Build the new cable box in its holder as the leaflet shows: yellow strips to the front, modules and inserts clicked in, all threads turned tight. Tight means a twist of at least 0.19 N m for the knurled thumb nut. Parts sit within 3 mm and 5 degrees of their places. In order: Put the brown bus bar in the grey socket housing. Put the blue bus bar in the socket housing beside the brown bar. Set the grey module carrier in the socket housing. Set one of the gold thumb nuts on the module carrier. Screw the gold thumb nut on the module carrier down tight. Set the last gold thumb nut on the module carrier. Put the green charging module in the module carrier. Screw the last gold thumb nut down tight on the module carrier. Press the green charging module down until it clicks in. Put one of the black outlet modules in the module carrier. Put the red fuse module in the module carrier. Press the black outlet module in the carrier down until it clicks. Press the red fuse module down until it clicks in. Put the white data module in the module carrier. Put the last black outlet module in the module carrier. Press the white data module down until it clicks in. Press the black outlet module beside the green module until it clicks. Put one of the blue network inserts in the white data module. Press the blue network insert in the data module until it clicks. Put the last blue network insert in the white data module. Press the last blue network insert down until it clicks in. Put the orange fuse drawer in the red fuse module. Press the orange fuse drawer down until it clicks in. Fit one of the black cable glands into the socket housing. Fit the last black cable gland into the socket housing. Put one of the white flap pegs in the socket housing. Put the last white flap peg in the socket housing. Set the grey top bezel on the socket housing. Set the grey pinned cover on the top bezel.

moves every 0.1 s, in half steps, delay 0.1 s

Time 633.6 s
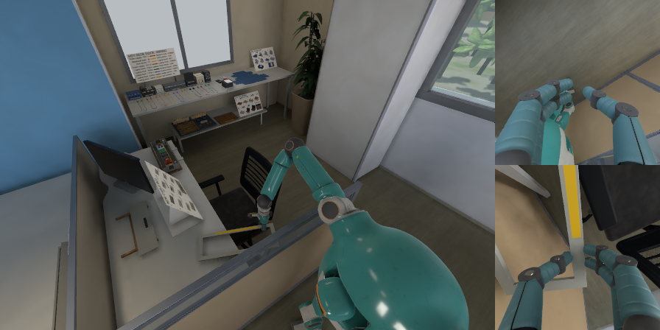C541 R516758416499600505492495600014t500485645i512516646m488516646e551640441 L545673184500600500401500513015t500517645i512485646m488484647e618628176

hold
hold
Rt500523489m500480491
hold
R500498500499502502500
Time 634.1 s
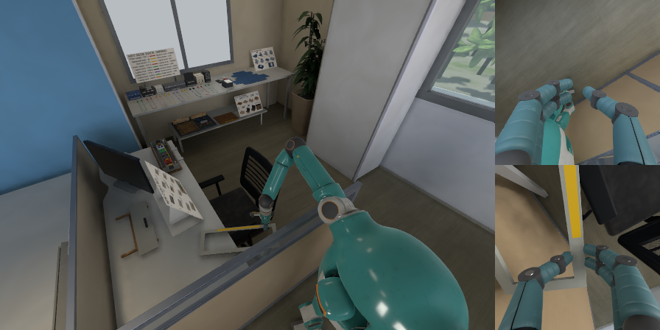C541 R518758416500600505497495600014t500485645i512516646m488516646e552639442 L545673184500600500401500513015t500517645i512485646m488484647e618628176

hold
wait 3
R500500500
hold
R500500500
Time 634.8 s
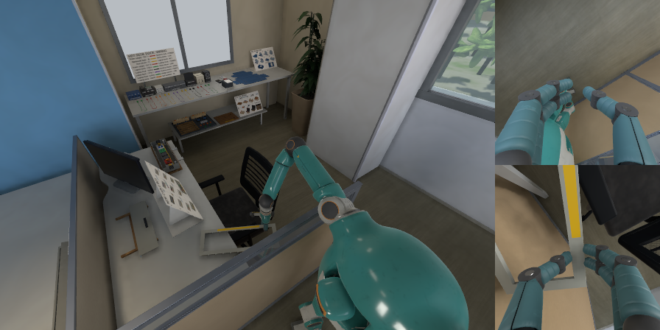C541 R518758416499600505497495600014t500485645i512515646m488516646e552639442 L545673184500600500401500513015t500517645i512485646m488484647e618628176

hold
hold
R507498500500510500500
R513498501500520500500
R519498500500528500500
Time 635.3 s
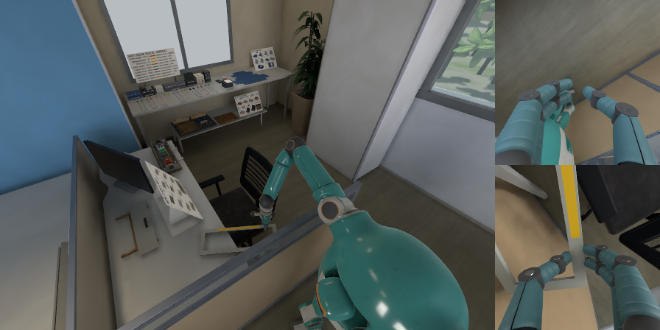C541 R519758416500600505502495600014t500484645i512515646m488516646e552639442 L545673184500600500401500513015t500517645i512485646m488484647e618628176

R523498497500536500500
R520498493500538500500
R516498489500538500500
R514500485500538500500
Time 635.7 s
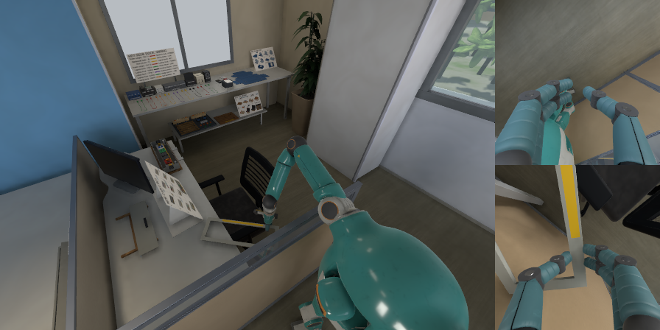C541 R523758415501600505528495596014t500484645i512515646m488516646e553638442 L545673184500600500401500513015t500517645i512485646m488484647e618628176

R512500479500538500500
R506498474500538500500
R497498470500538500500
R482498464500538500500
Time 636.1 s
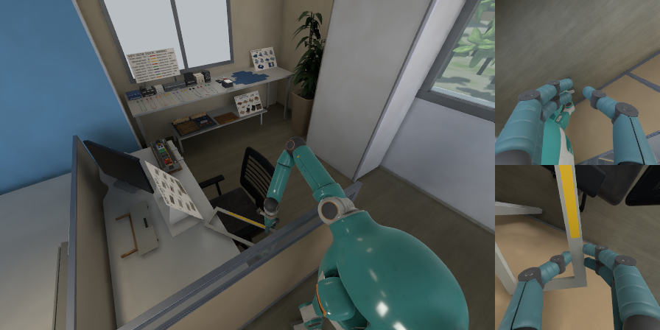C541 R525758410503600505554495584014t500484645i512515646m488516646e552639442 L545673184500600500401500513015t500517645i512485646m488484647e618628176

R467498457500538500500
R451500450500538500500e457530491
R437500442499538502500e448536481
R425498434499538502500e443544475
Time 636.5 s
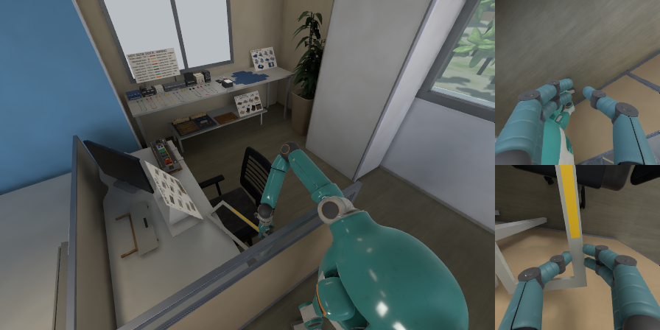C541 R517758400504600504575494566014t500484645i512515646m488516646e546645440 L545673184501600500401501513015t500517645i512485646m488484647e618628176

R422496432502538501500e442544472
R423502431500536500500e437544465
R418498430499536502500
R419498433501538503500
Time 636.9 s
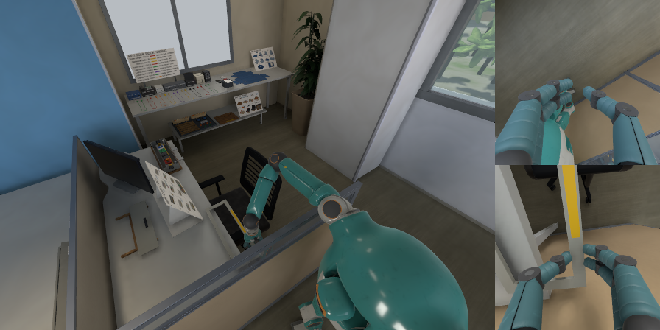C541 R499758385505600502591495542014t500484645i512515646m488516646e533654434 L545673184500600500401500513015t500517645i512485646m488484647e618628176

R419498436501538503500
R424500441500536500500
R424500443500538500500
R428498448501538503500
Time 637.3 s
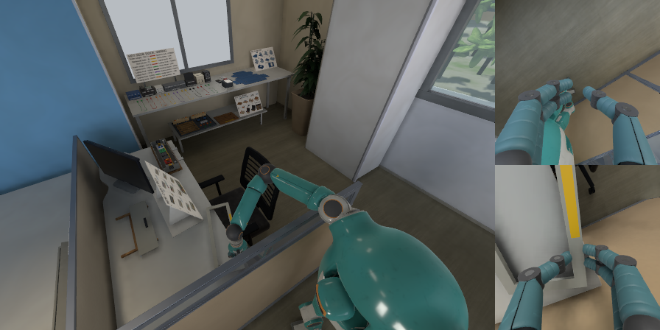C541 R482758371506600501599494515014t500484645i512515646m488516646e520663424 L545673184500600500401500513015t500517645i512485646m488484647e618628176

R434498454501536503500
R439500461500538500500e465514449
R441498467499538502500
R442498472501538503500
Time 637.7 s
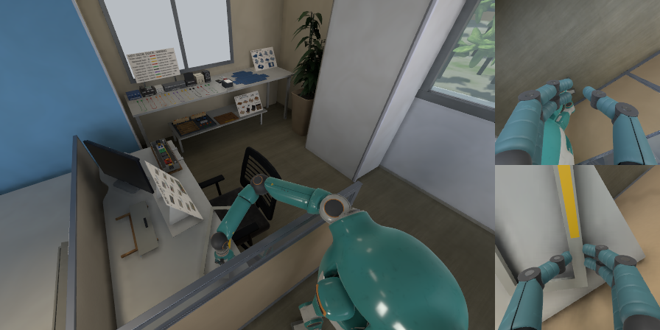C541 R467758361506600499599494486014t500484645i512514646m488516646e511668412 L545673184500600500401500513015t500517645i512485646m488484647e618628176

R446500477502538501500
R447498483500538500500
R447498487499538502500
R451500492501538503500
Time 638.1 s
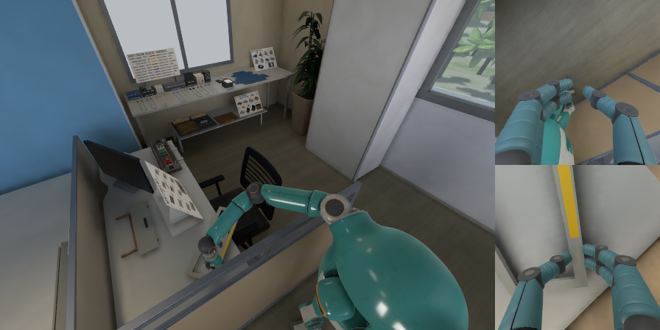C541 R455758357505600498591494459014t500484645i512514646m488516646e506672402 L545673184500600500401500513015t500517645i512485646m488484647e618628176

R454500496502538501500
R453498500502538501500
R457498502499536502500
R467500504499530502500
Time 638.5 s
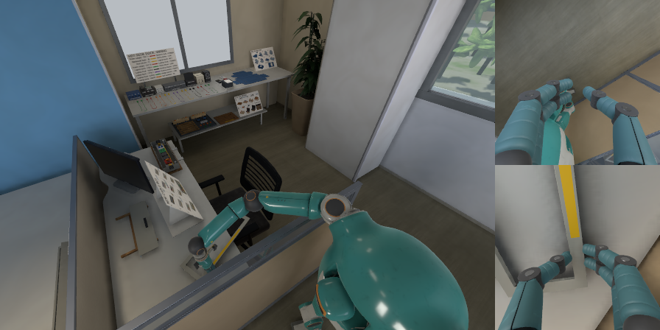C541 R444758356504600497576495435014t500484645i512515646m488516646e503674394 L545673184500600500401500513015t500517645i512485646m488484647e618628176

R478504506502522501500
R489504503500512500500
R496504502500504500500
hold
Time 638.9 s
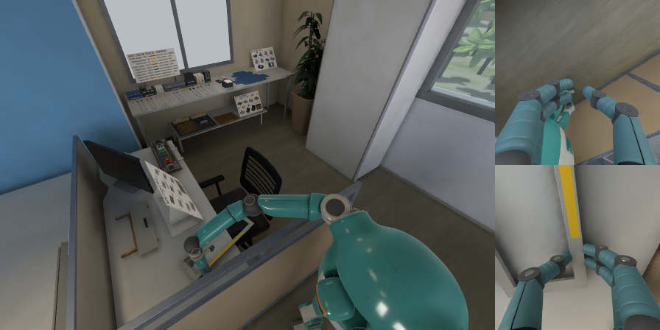C541 R440759357504600496567495426014t500484645i512515646m488516646e502676389 L545673184500600500401500513015t500517645i512485646m488484647e618628176

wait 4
R500500500t500513495i500492497m500490496
Rt500499500i500499500m500499500
Rt500498500i500501500m500501500
Rt500497500i500502500m500502500
Rt500497500i500504500m500504500
Rt500494500i500506500m500506500
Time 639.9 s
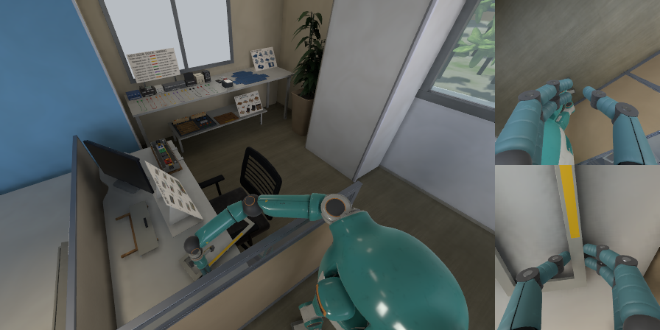C541 R440759357503600496567495426019t500481646i512517646m488518646e502676389 L545673184500600500401500513015t500517645i512485646m488484647e618628176

hold
Ri500504500m500502500
hold
hold
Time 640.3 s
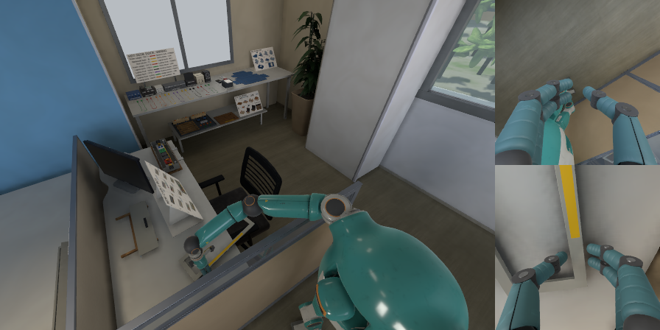C541 R440759357504600496566495425030t500476646i512523646m488523646e502676389 L545673184500600500401500513015t500517645i512485646m488484647e618628176

hold
hold
R500476500
R500450500
R500428500
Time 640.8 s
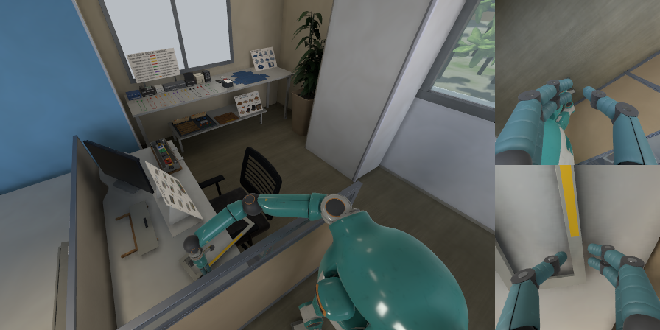C541 R440756357503600496567495425031t500476646i512523646m488523646e502675390 L545673184500600500401500513015t500517645i512485646m488484647e618628176

R501420498501498498500
R512432488501486498500
R523452477500476500500
R523478477498476499500
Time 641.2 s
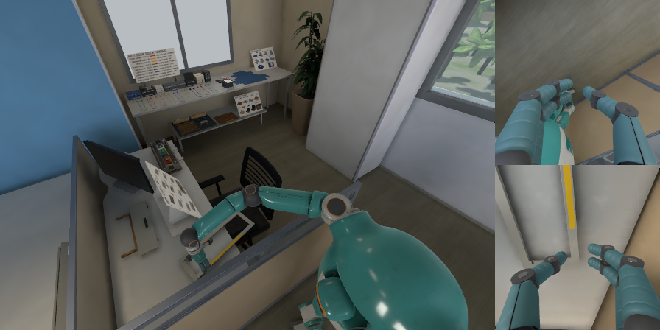C541 R442740355504600497572495431031t500475646i512523646m488523646e502666394 L545673184500600500401500513015t500517645i512485646m488484647e618628176

R515492483498480499500
R508500491
R502500497
hold
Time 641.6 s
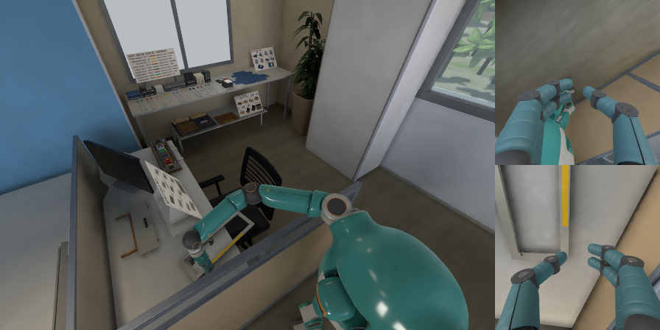C541 R445738352504600497579495439031t500475646i512523646m488523646e502664396 L545673184500600500401500513015t500517645i512485646m488484647e618628176

hold
B500501498
B502503493
B504505485
B507508476
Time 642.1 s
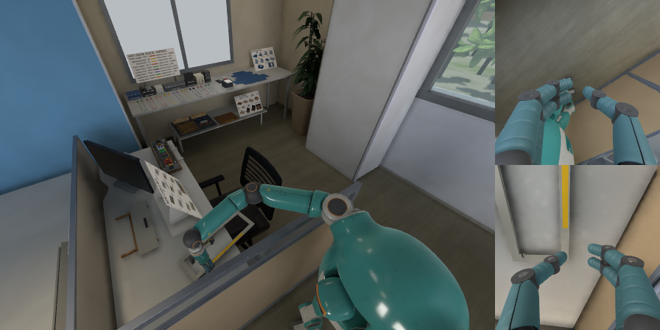C541 R445738354504600497578495438031t500475646i512523646m488523646e503664396 L543672184500600500401500515015t500517645i512485646m488484647e617628175

B509511469
B511514462
B513516455
B515518448
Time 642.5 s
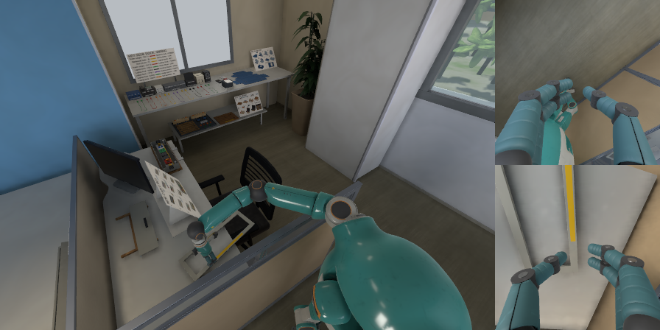C541 R448738363504600496571495430031t500475646i512523646m488523646e508664399 L527673184500600500403500525015t500517645i512485646m488484647e602628168

B517520442
B518522436
B520524432
B521525429
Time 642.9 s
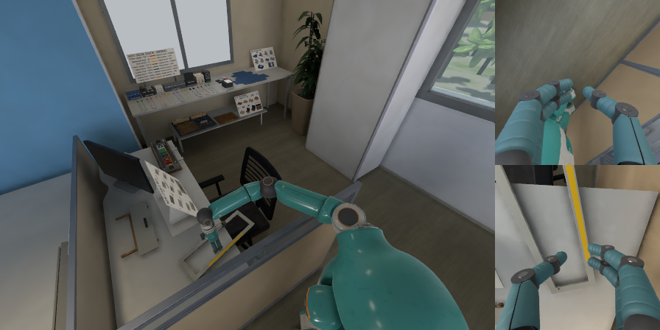C541 R454738380503600496557495418031t500475646i512523646m488523646e520664404 L499673189500600500410500543015t500517645i512485646m488484647e571628160

B522526426
B523527422
B524527420
B525528418
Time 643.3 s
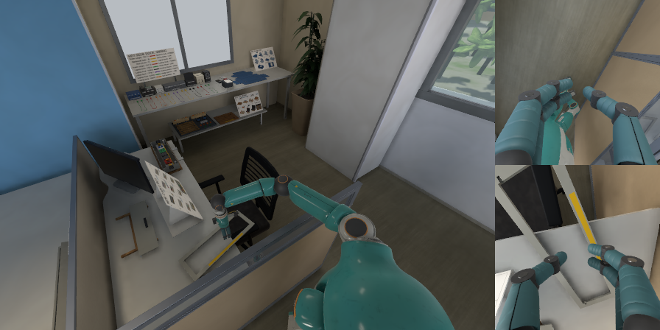C541 R467738398502600495537495407031t500475646i512523646m488523646e536664406 L466673202500600500422500563015t500517645i512485646m488484647e530628157

B524527420
B524527420
B523527421
B522526424
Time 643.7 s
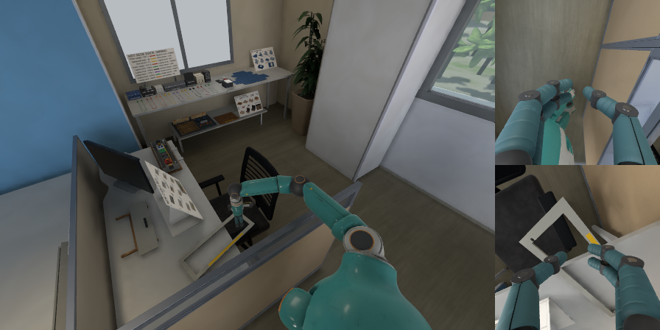C541 R485738414501600495512495401031t500475646i512523646m488523646e554664405 L435673224500600500440500580015t500517645i512485646m488484647e485628165

B522526426
B521525430
B519523434
B518520440
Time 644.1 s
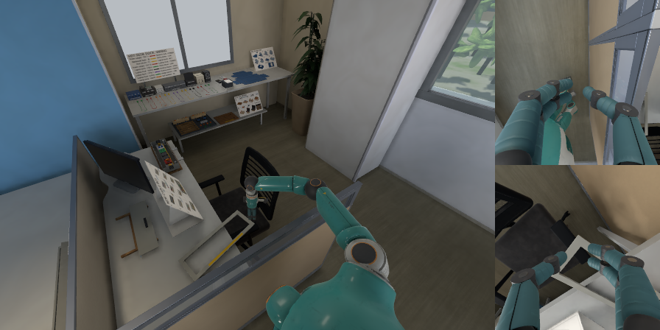C541 R503738424500600495490495401031t500475646i512523646m488523646e569664399 L412673250500600500460501591015t500517645i512485646m488484647e448628182

B516518446
B514517452
B512515458
B509512466
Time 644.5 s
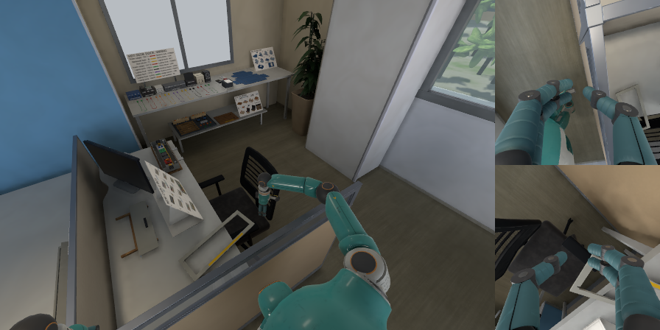C541 R518739429499600495474495404031t500475646i512523646m488523646e580664393 L401673272500600499475501597015t500517645i512485646m488484647e423628200

B507510473
B505507481
B503504489
hold
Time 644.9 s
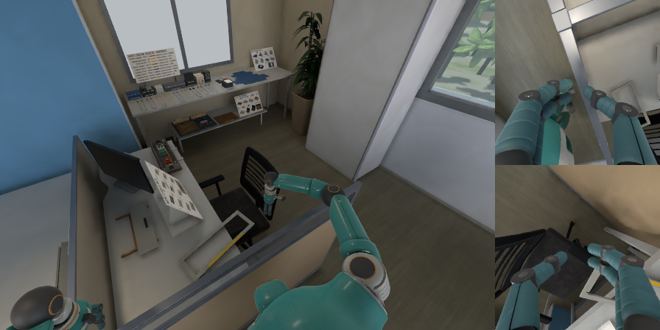C541 R525738430498600495467495406031t500475646i512523646m488523646e585664389 L396673283500600500482500598015t500517645i512485646m488484647e412628210

hold
hold
Re497490501
Re493476503
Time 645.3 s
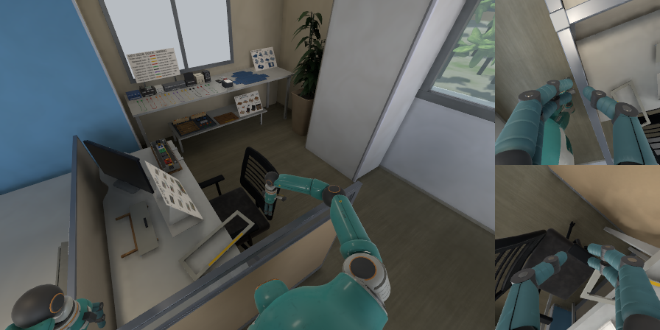C541 R526739430498600495466495406031t500475646i512523646m488523646e585664389 L396673283500600500482500598015t500517645i512485646m488484647e411628211

Re492468502
Re492468502
Re490466501
Re487468502
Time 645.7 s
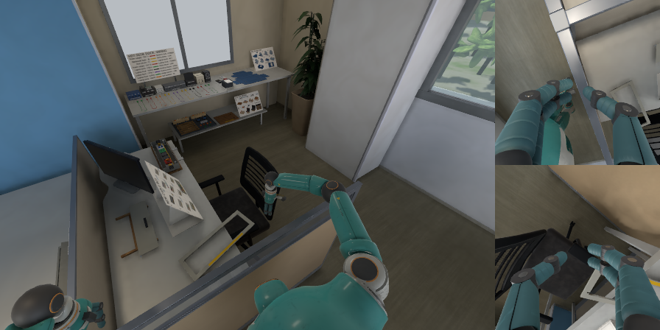C541 R526738430498600495466495406031t500475646i512523646m488523646e583658390 L396673283500600500482500598015t500517645i512485646m488484647e411628211

R500498500e486468501
Re484470500
hold
Re494490499
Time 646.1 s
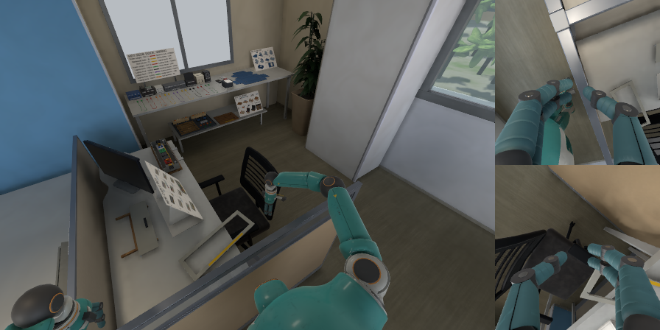C541 R526738430498600495466495406031t500475646i512523646m488523646e580651390 L396673283500600500482500598015t500517645i512485646m488484647e411628211

R502502501
hold
hold
hold
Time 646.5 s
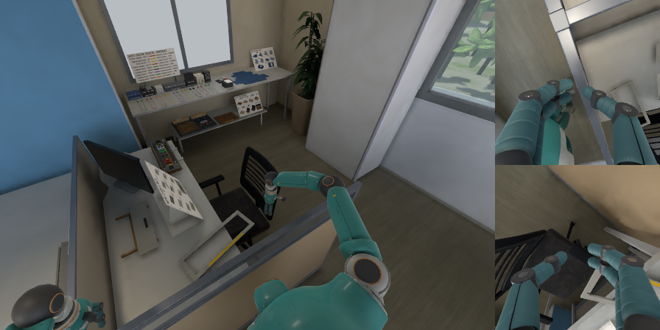C541 R526739430498600495466495406031t500475646i512523646m488523646e579650390 L396673283500600500482500598015t500517645i512485646m488484647e411628211

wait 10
Le500500500
Le500500500
Le500500500
Le500500500
Le537436501
Le554408504
Le567382517
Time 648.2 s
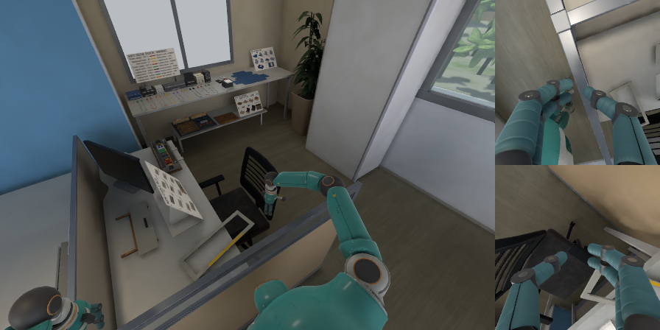C541 R526739430498600495466495406031t500475646i512523646m488523646e579650390 L395673282501600501481500598015t500517645i512485646m488484647e412628210

Le575364535
L512494526495510504500e579356554
L516498533e579360570
Le573380576
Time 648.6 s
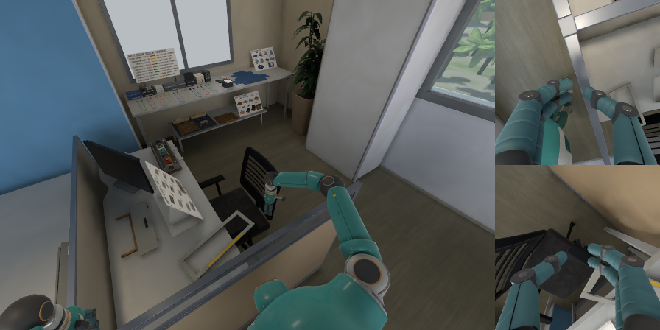C541 R526738430498600495466495406031t500475646i512523646m488523646e579650390 L395672280501600501479499598015t500517645i512485646m488484647e420615208

Le561416562
Le547446542
Le531470523
hold
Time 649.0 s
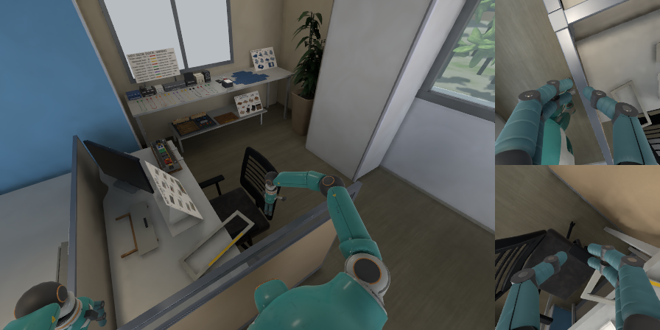C541 R526738430498600495466495406031t500475646i512523646m488523646e579650390 L396673283500600499482501598015t500517645i512485646m488484647e434595222

hold
hold
hold
hold
Le487512487
